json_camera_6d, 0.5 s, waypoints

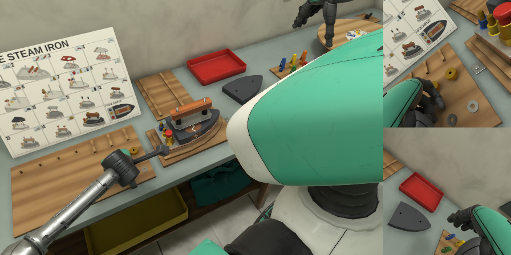R 325 -256 691, 2 66 75, -45 -66 60, 96, tips 15 -12 123, 21 106 124, 4 106 125, -13 107 122, -28 104 102. L -179 140 745, 2 66 75, 47 66 -59, 21, tips 16 -22 106, 17 -71 107, 6 -44 70, -10 -40 62, -21 -40 56. Base. Camera 655, -2 -67 -75
{"right": {"position": [0.325, -0.256, 0.691], "rotation": [-0.892, 0.350, -0.287, -0.452, -0.660, 0.599], "gripper": 0.096, "thumb": [0.015, -0.012, 0.123], "index": [0.021, 0.106, 0.124], "middle": [0.004, 0.106, 0.125], "ring": [-0.013, 0.107, 0.122], "little": [-0.028, 0.104, 0.102]}, "left": {"position": [-0.179, 0.140, 0.745], "rotation": [0.883, -0.361, 0.299, 0.468, 0.655, -0.593], "gripper": 0.021, "thumb": [0.016, -0.022, 0.106], "index": [0.017, -0.071, 0.107], "middle": [0.006, -0.044, 0.070], "ring": [-0.010, -0.040, 0.062], "little": [-0.021, -0.040, 0.056]}, "base": [0.000, 0.000, 0.000]}

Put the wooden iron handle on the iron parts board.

{"right": {"position": [0.326, -0.256, 0.691], "rotation": [-0.892, 0.350, -0.287, -0.452, -0.661, 0.599], "gripper": 0.096, "thumb": [0.015, -0.012, 0.123], "index": [0.021, 0.106, 0.124], "middle": [0.004, 0.106, 0.125], "ring": [-0.013, 0.107, 0.122], "little": [-0.028, 0.104, 0.102]}, "left": {"position": [-0.180, 0.113, 0.715], "rotation": [0.884, -0.360, 0.299, 0.468, 0.656, -0.593], "gripper": 0.021, "thumb": [0.016, -0.022, 0.107], "index": [0.017, -0.072, 0.108], "middle": [0.006, -0.044, 0.074], "ring": [-0.010, -0.040, 0.064], "little": [-0.021, -0.039, 0.057]}, "base": [0.000, 0.000, 0.000]}
